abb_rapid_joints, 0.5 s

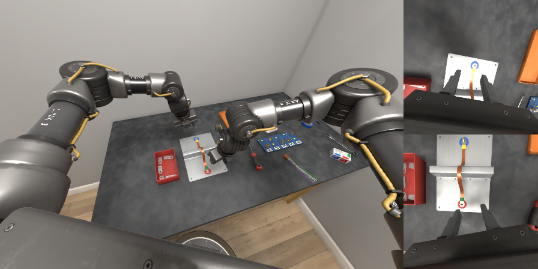R joints 98 5 -107 113 -66 -17 155, 463 8 115, 25 20 -95, 67 -75 2, 45. L joints 95 25 -106 90 -66 -8 1, 620 176 114, 27 -8 -96, 42 -89 19, 45. Torso joints 732. Base. Camera 128 15 627, 66 12 -74, 18 -98 0
T_ROB_R: MoveAbsJ [97.8,4.9,-106.8,113.4,-65.6,-16.7,154.7], vmax, fine, tool0;
T_ROB_R: g_MoveTo 45.1;
T_ROB_L: MoveAbsJ [95.3,24.8,-105.7,90.1,-66.0,-7.5,1.4], vmax, fine, tool0;
T_ROB_L: g_MoveTo 45.3;
Set_torso [731.7];
Set_base [0.0,0.0,0.0];

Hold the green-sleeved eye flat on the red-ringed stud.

Stop;
